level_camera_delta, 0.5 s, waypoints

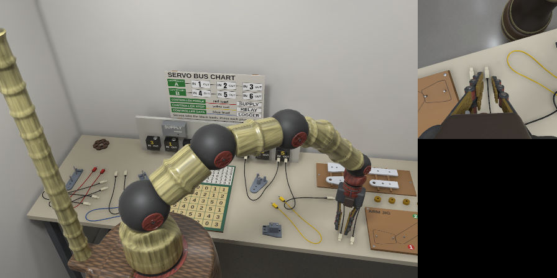R 435 1214 942, -7 98 -16, -91 0 41, 21. Base. Camera 1264, -3 63 77, 100 5 0

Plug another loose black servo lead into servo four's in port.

R502528500500498499500 B500500500
